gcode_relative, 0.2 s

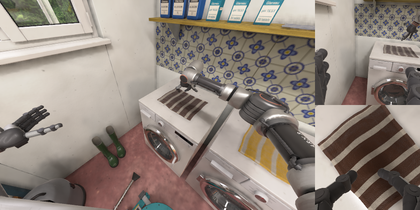R 802 -130 453, 39 10 -92, 25 -97 1, 34, tips 0 -27 144, 23 103 129, 0 25 147, -23 103 129. L 393 513 554, 88 -47 -7, -47 -88 -2, 126, tips 0 76 145, 23 -74 147, 0 -74 147, -23 -74 147. Base. Camera 132 8 919, 73 6 -68, 8 -100 0

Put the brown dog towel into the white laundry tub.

T1 G91 G1 X0.0 Y0.0 Z0.0 A0.0 B0.0 C0.0 S35.0
M100 (base) 7.6 9.7 0.1
